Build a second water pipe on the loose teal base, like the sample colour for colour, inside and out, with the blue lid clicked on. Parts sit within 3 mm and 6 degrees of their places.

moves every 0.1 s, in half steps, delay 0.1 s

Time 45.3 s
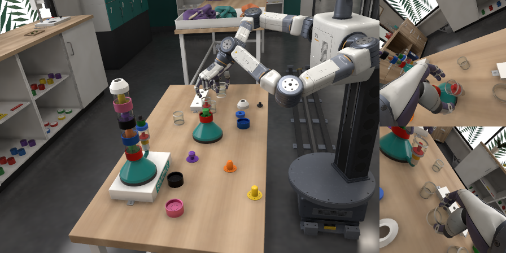C529 R525664636500600500408500462043t515517624i524575625m506576625r490542556l478542551e583599720 L510645579496600500596503528073t515498624i524410625m506411626r490459566l479461560e585631525

L560512470
L563520473499504497500
L562528480499506497500
L562534484499506497500e532524458
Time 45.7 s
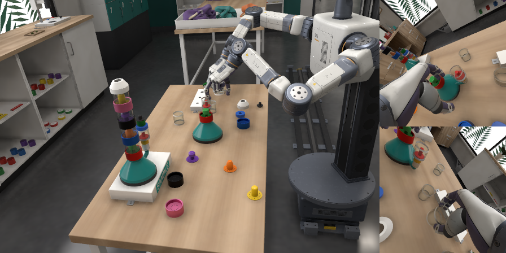C529 R523662636500600500409500458043t515517624i524575625m506576625r490543556l478542551e583599720 L522648573497600500597503525072t515497624i524410625m506410625r490459566l479461560e591636515

Rt502512498i499494499r500501500 L559538489501506498500
L557542493501506498500
L555544494499506497500
L551548497499504497500
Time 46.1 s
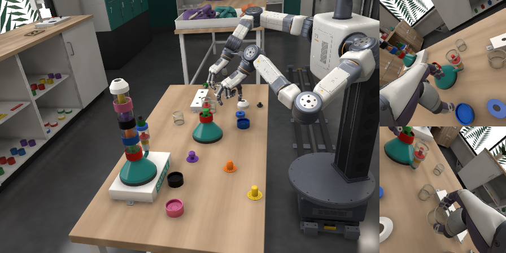C529 R523662636500600500409500458043t516517624i524575625m506575625r490543556l478542551e583599720 L534656571498600500598502521072t515497624i524410625m506410625r490459566l479461560e597642508

L547552499499504497500
L539554502501506498500
L532552503
L521548502501502498500
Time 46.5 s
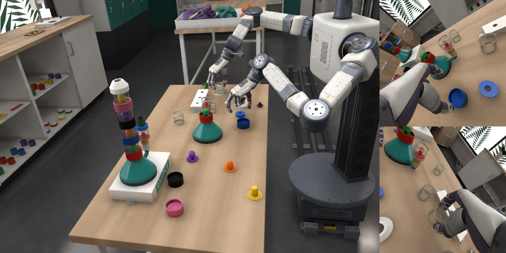C529 R523662636500600500409500458043t516517624i524575625m506575625r490543556l478542551e583599720 L543666571499600500598501518072t515497624i524410625m506410625r490459566l479461560e604648505

L511542501
L504534500
L501526498
L501514498500502500500
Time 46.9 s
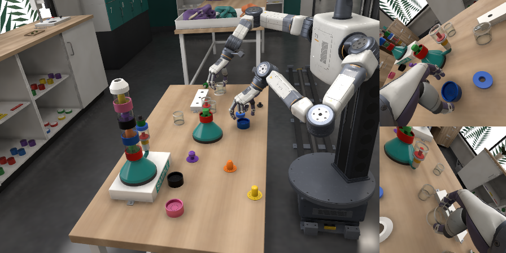C529 R523662636500600500409500458043t516517624i524575625m506575625r490543556l478542551e583599720 L545674571500600500599500517072t515497624i524410625m506410625r490459566l479461560e607651504

Rt500512498 L500506500
hold
hold
hold
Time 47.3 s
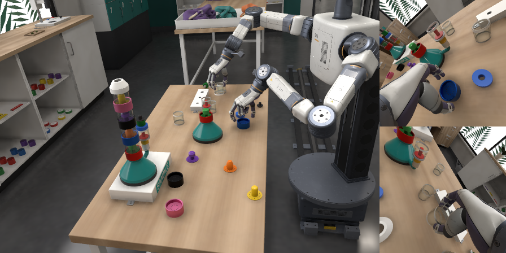C529 R523662636500600500409500458043t516517624i524575625m506575625r490543556l478542551e583599720 L545676571500600500599500516072t515497624i524410625m506410625r490459566l479461560e607652504

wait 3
Lt500499500i500501500m500501500
L500504500498500499500e496494498
L500508500t500498500
L500510500t500493500i500503500m500503500r500500499l500500499
L500510500t500498500i500501500m500501500r500501500l500501500
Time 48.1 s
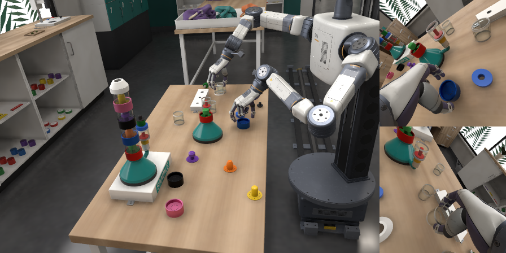C529 R523662636500600500409500458043t516517624i524575625m506575625r490543556l478542551e583599720 L545677571500600499599500516070t515495624i524410625m506411625r490459566l479461560e607651504

L500512500t500495500i500503500m500503500r500500499l500500499
L500514500t500499500i500503500r500500501l500500501
L500512500t500496500i500502500r500499500l501500500
L500512500t500499500i500501500r500500501l500500501
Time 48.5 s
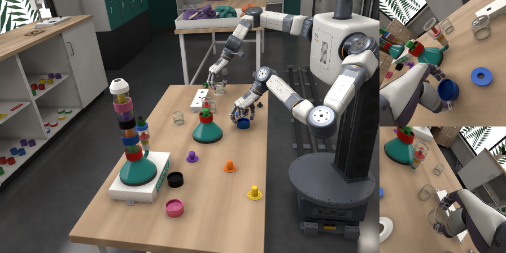C529 R523662636500600500409500458043t516517624i524575625m506575625r490543556l478542551e583599720 L545679571500600499599500516062t515491624i524414625m506414625r490460566l479461559e608652504

L500512500t500497500i500502500m500502500r500500499l500500499
L500512500t500501500r500501500l500499500
L500510500l501500500
Rt499512498 Lr500500501
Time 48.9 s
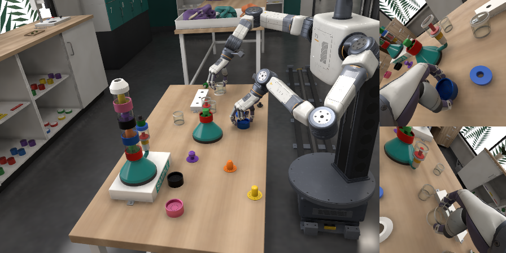C529 R523662636500600500409500458043t516517624i524575625m506575625r490543556l478542551e583599720 L545681571500600499599500516058t515489624i524416625m506416625r490460566l479461559e609653503

hold
Lt500495500i500505500m500505500
hold
Lt500495500i500505500m500505500
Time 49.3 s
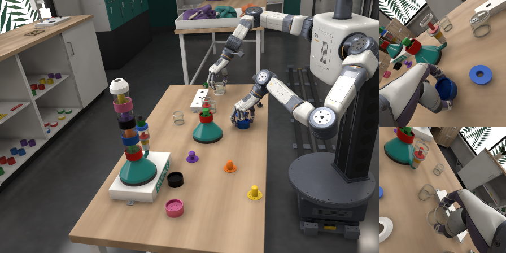C529 R523662636500600500409500458043t514517624i524575625m506576625r490543556l478542551e583599720 L545682571500600499599500516055t515488624i524419625m506418625r490460566l479461560e609653504

Lt500498500i500501500m500501500
Lt500493500i499502500m500502500r500500498l500500499
Lt501488499i499504500m500504499r500500497l500500497
Lt501488499i499505500m500505499
Lt501488499i500507500m500506499r500500497l501500497
Rt502512498m500493498 Li500507499m500507499r500500497
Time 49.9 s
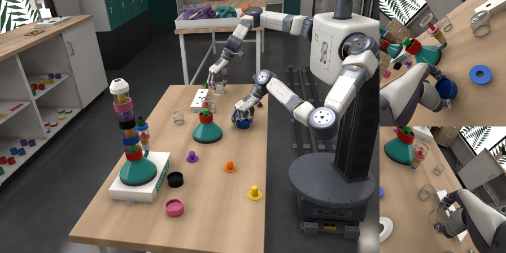C529 R523662636500600500409500458043t514517624i524575625m506576625r490543556l478542551e583599720 L545682571500600499599500516052t515486624i524419626m506419625r490460563l479461557e609653504

Lr500500497l501500498
Lm500506499r500500497l500500498
hold
R498492495 Lr500499497l500500498
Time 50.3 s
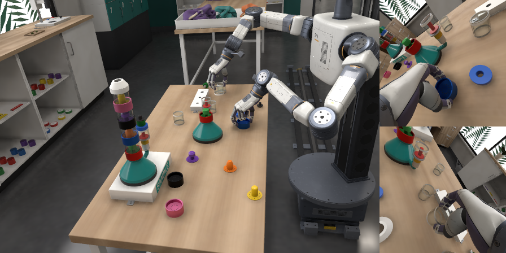C529 R523662636500600500409500458043t515517624i524575625m507575625r490543556l478542551e583599720 L545682571500600499599500516052t515487625i524420625m506420625r491460560l479461554e609653504

R495476484
R488458465
R483446445 Lr499499499l500499499
R477440426e463460436
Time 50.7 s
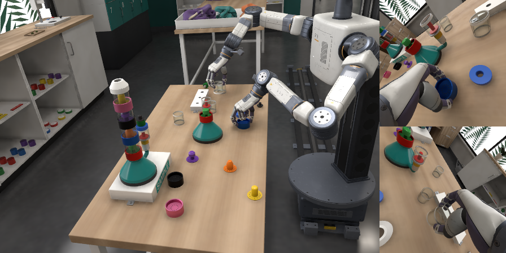C529 R522657632500600500409500458043t515517624i524575625m507575625r490543556l478542551e580596715 L545682571500600499599500516052t515487625i524420625m506420625r491459558l479461553e609653504

R474442413
R472446408 Lr500499499l500499499
R474452404
R474456404500502500500
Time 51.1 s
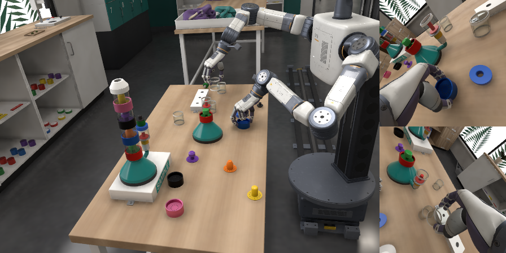C529 R516646615500600500409500458043t515517624i524575625m507575625r490543556l478542551e571589699 L545682571500600499599500516052t515487625i524420625m506420625r490458557l478459551e609653504

R476460401
R475466398
R476470396
R477478394
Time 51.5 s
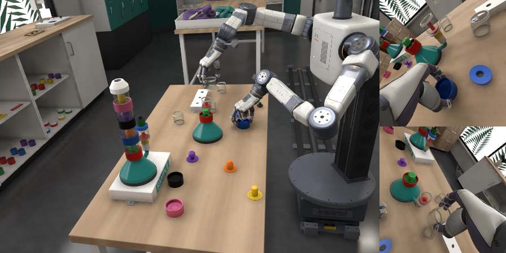C529 R511638595500600500409500459043t515517624i524575625m507575625r490543556l478542551e566586679 L545682571500600499599500516052t515487625i524420625m506420625r490458556l478459551e609653504

R479482395
R480488394
R480494394499498502500
R481504399
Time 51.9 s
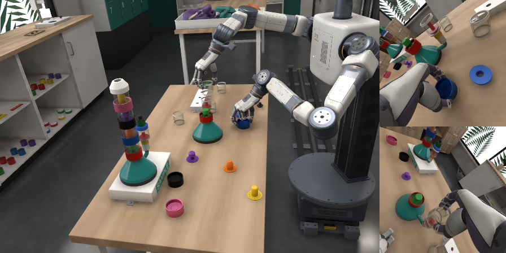C529 R507635573501600500409501459043t515517624i524575625m507575625r490543556l478542551e565587656 L545682571500600499599500516052t515487625i524420625m506420625r490458556l478459551e609653504

R484512411
R489522432e511536420
R495532462
R497532487
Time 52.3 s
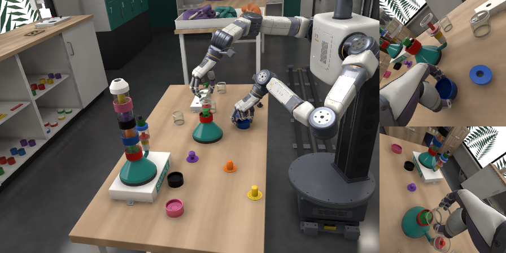C529 R504638557501600500409501458043t515517624i524575625m507575625r490543556l478542551e567593640 L545682571500600499599500516052t515487625i524420625m506420625r490458556l478459551e609653504

hold
R499504502
hold
hold
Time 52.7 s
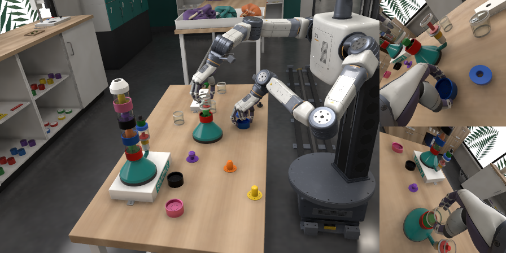C529 R504641556500600500409500458043t515517624i524575625m507575625r490543556l478542551e566595640 L545682571500600499599500516052t515487625i524420625m506420625r490458556l478459551e609653504

R499502502
R499504502 Lt500487499r500499499l500499500
R500508500
R500510500
R500512500
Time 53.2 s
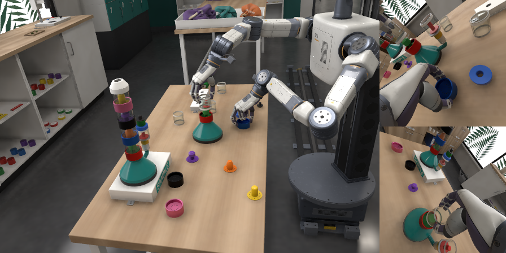C529 R504642556500600500409500458043t515517624i524575625m507575625r490543556l478542551e566595640 L545682571500600499599500516052t515487625i524420625m506420625r490457556l478458551e609653504

R500512500
R500512500
R500512500
R500512500e496514498
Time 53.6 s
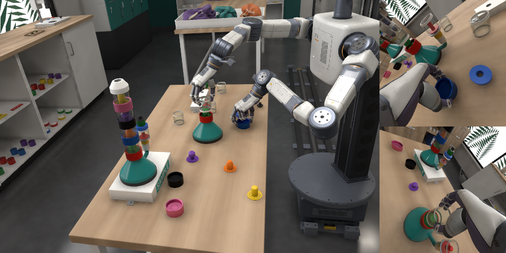C529 R503645556500600500409500458043t515517624i524575625m507575625r490543556l478542551e566596640 L545682571500600499599500516052t515487625i524420625m506420625r490457556l478458551e609653504

R500512500e497516501
R500512500e496516498
R500512500e497518501
R501512498e498514499
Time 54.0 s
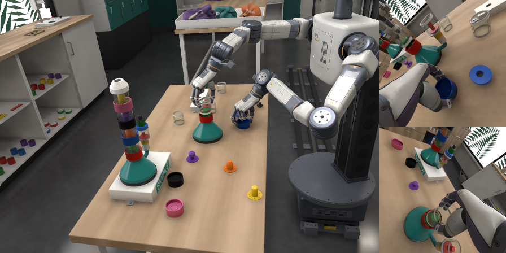C529 R503647556500600500409500458043t515517624i524575625m507575625r490543556l478542551e566600640 L545682571500600499599500516052t515487625i524420625m506420625r490457556l478458551e609653504

R500512500
R500512500
R500512500
R500512500
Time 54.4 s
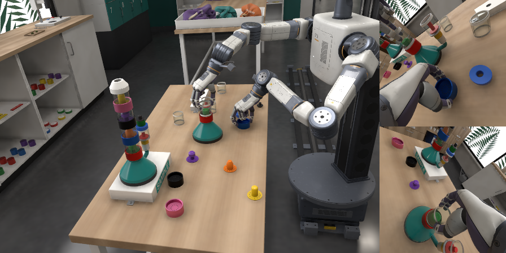C529 R503650556500600500409500458043t515517624i524575625m507575625r490543556l478542551e565601640 L545682571500600499599500516052t515487625i524420625m506420625r490457556l478458551e609653504

R500512500t500509499i500496500m500495499
Rt500503500i500499500m500498500
Rt500499500i500501500m500501500
Rt500497500i500503500m500503500
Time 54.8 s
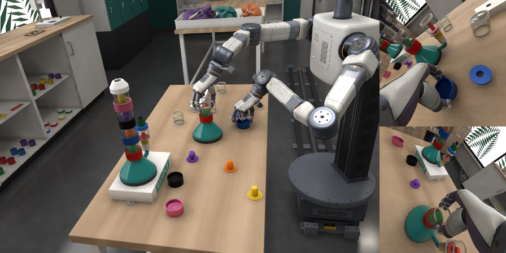C529 R503651556500600500409500458045t515516624i524576625m507576626r490543556l478542551e565602640 L545682571500600499599500516052t515487625i524420625m506420625r490457556l478458551e609653504

Rt500496500i500504500m500504500
Rt500497500
Rt500499500m500502500r500498502l500499502
Rr500499504l500499503
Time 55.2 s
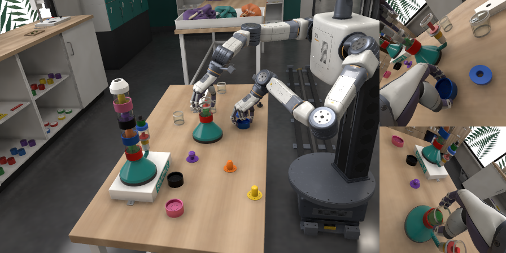C529 R503651556500600500409500458052t515513624i524579625m507580625r490543556l478541551e565602640 L545682571500600499599500516052t515487625i524420625m506420625r490457556l478458551e609653504

Rr500497504l501498506
Ri499501500r500499505l500500504
Rr500500504l500500502
Ri500501500r500500504l500500502
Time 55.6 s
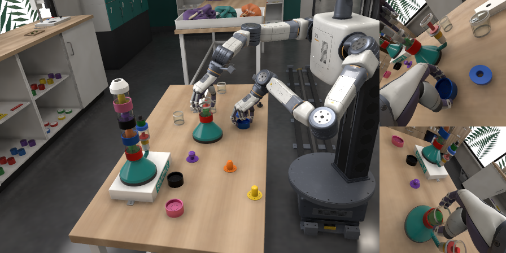C529 R503651556500600500409500458052t515513624i523580625m507580625r490541562l478540556e565602640 L545682571500600499599500516052t515487625i524420625m506420625r490457556l478458551e609653504

Rr500500502
Rr500500502
R500488500r500500502l501500501 L500488500
R500464500l501500501 L501466498
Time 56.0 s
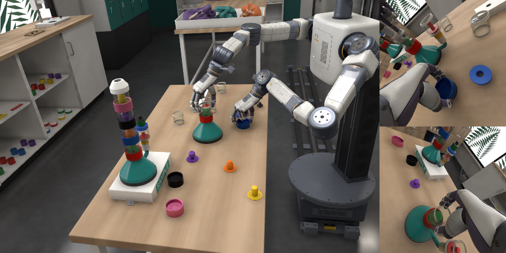C529 R503651556500600500409500458053t515513624i524580625m507580625r490541565l478540558e565602640 L545681571500600499599500516052t515487625i524420625m506420625r490457556l478458551e609653504

R507448508t500496500i500504500m500504500 L505440487500506500500
R518446522l500499501 L511420470500520500500
R534462544t500497500 L517412448500528500500
R553480565 L522414430500532500500
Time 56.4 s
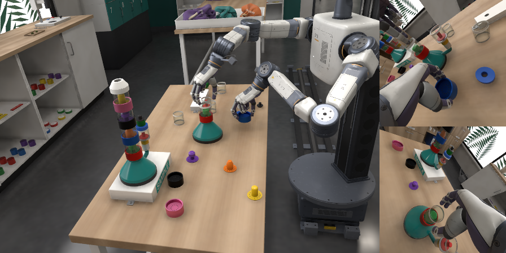C529 R507641560500600500409499458059t515509624i524584625m507584625r490540566l478539559e564596647 L547667565500600499600500505052t515487625i524420625m506420625r490457556l478458551e610646497

R566502578 L521422419501532498500e555438422
R571518581 L517430412501528498500
R573536577 L506432409500522500500
R572550570 L493432407500518500500
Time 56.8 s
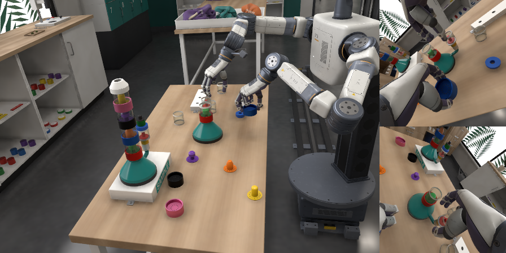C529 R521644576499600499409499458060t515509624i524584625m507584625r490540566l478539560e563594668 L550652548500600499599500486052t515487625i524420625m506420625r490457556l478458551e621635483

R571560565 L471436420500512500500
R567568558 L445440441
R564576555 L420448471500498500500
R561582548 L403458501500490500500
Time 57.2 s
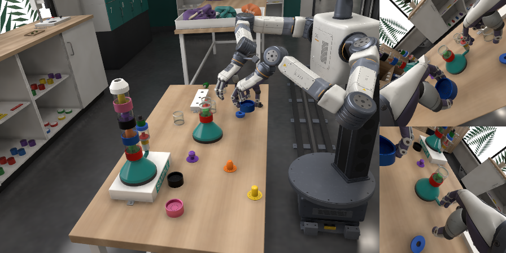C529 R535657587499600500409499458060t515509624i524584625m507584625r490540566l478539560e564599681 L540640536500600500598500481052t515487625i524420625m506420625r490457556l478458551e619629482

R555584541 L399472527500484500500
R548582533 L399482545500478500500
R535572524 L400488557499472502500
R518560513 L403496563499466502500
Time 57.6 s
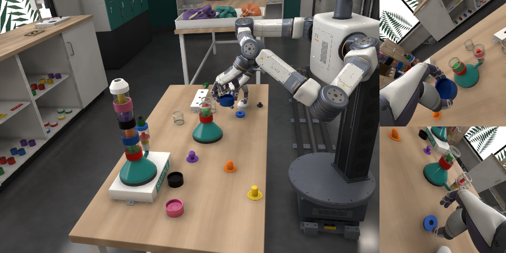C529 R544673594500600500409499458060t515509624i524584625m507584625r490540566l478539560e565607687 L520635543501600500600499495052t515487625i524420625m506420625r490457556l478458551e601626496

R506540505 L411502565499466502500
R502520501 L423510560499468502500
L444518545499478502500
L470530528499488502500
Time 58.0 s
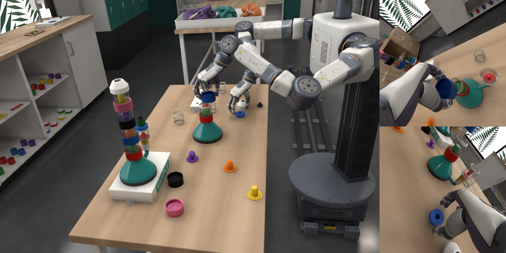C529 R545678595500600500409500458060t515509624i524584625m507584625r490540566l478539560e565611687 L505637555501600500599499515052t515487625i524420625m506420625r490457556l478458551e589623511

L487530512e496504507
Le500502500
L500504500
hold
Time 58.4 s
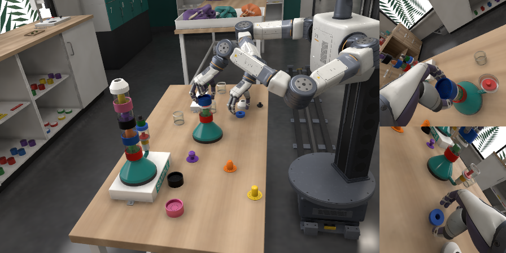C529 R545678595500600500409500458060t515509624i524584625m507584625r490540566l478539560e565610687 L503641556500600500599500517052t515487625i524420625m506420625r490457556l478458551e588624513

hold
Rt500502500i500499500m500499500
R503504499t500507500i500497500m500497500r500500498l501501499 L500504500
R503508499t500503500r500499500l501500500 L500506500
R502510501t500504500r500500499 L500510500
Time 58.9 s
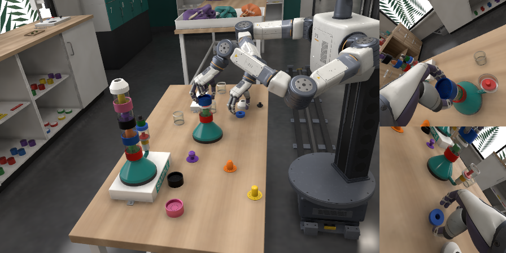C529 R545679595500600500409500458053t515514624i524582625m507582625r490540565l479539559e565611687 L504641556500600500599500517052t515487625i524420625m506420625r490457556l478458551e589625512

R500512500t500501500i500498500m500498500r500500501 L500510500
R500512500t500504500m500498500r500501500 L500512500
R500512500t500501500i500498500m500497500r500500501 L500512500
R500512500t500503500i500498500r500500499 L500512500
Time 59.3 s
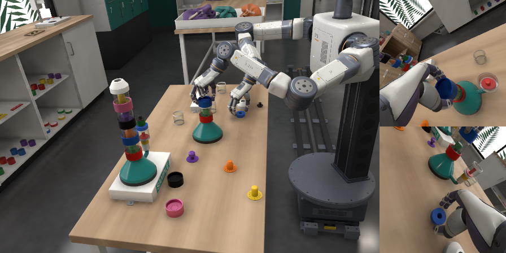C529 R545681595500600500409500458049t515516624i524580625m507580626r490540566l479539559e565612687 L504644556500600500599500517052t515487625i524420625m506420625r490457556l478458551e589626512

R500512500t500507499i499496500m500496499r500500498l500501498 L500510500
R500510500t500499500i500499500m500499500r500500501l500501500 L500508500
R500506500r500500501l500500501 L500506500
Rm500501500
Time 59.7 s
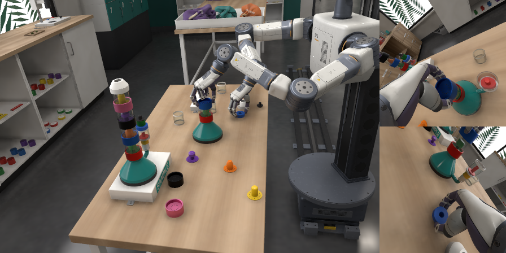C529 R545683595500600500409500458044t515518624i524578625m507577625r490540566l479540559e565613687 L503645556500600500599500517052t515487625i524420625m506420625r490457556l478458551e589627512

hold
Rt500505500i500495500m500495500 Lt501493499i499503500m500503499
Lt500499500i500501500m500501500
Rt500505500i500495500m500495500 Lt500502500i500498500m500498500
